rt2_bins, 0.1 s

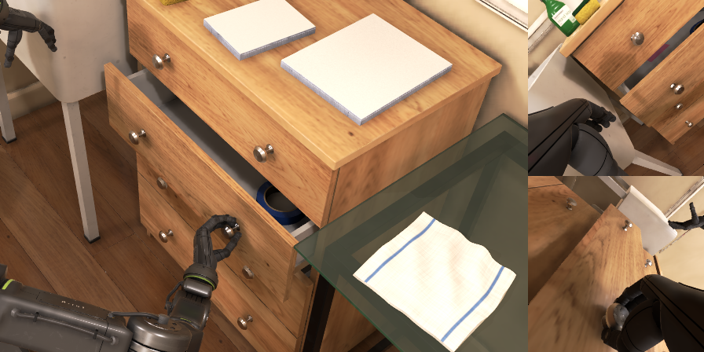R 609 -208 59, 100 -1 0, 1 97 26, 13, tips 13 27 103, 17 55 105, 4 50 103, -10 50 102, -23 52 92. L 466 286 239, 0 0 -100, -100 0 0, 81, tips 13 10 103, 18 -89 104, 3 -90 105, -11 -90 102, -24 -88 86. Camera -18 -911 1214, 48 49 -72, 76 -64 8

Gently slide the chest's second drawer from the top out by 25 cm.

0 116 128 128 128 128 128 255 128 128 128 128 128 128 128 128 128 128 128 128 128 128 128 128 128 128 128 128 128 0 128 128 128 128 128 128 128 128 128 128 128 128 128 128 128
